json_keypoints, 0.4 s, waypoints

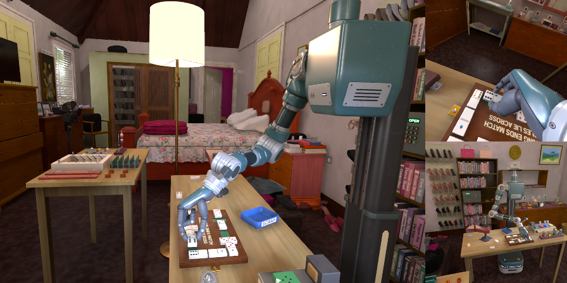R 446 75 846, -3 38 -93, 99 12 1, 11, tips 15 28 124, 16 62 125, 6 45 64, -10 42 58, -21 41 53. Base. Camera 411 699 1217, -2 -99 -17, -100 2 3
{"arm": {"points": [450.2, 29.7, 956.8, 431.1, 73.0, 845.5, 461.7, 76.6, 845.9], "thumb": [15.3, 27.7, 124.2], "index": [15.5, 62.2, 125.3], "middle": [6.2, 44.8, 64.1], "ring": [-9.9, 41.6, 58.1], "little": [-21.4, 40.9, 52.7]}, "base": [0.0, 0.0, 0.000]}

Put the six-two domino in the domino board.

{"arm": {"points": [450.2, 31.4, 954.7, 436.5, 75.6, 843.5, 456.4, 78.0, 843.8], "thumb": [16.1, 35.7, 122.4], "index": [16.6, 55.8, 123.0], "middle": [6.2, 44.8, 64.0], "ring": [-9.5, 40.3, 59.0], "little": [-21.0, 40.9, 52.6]}, "base": [0.3, 0.2, 0.000]}
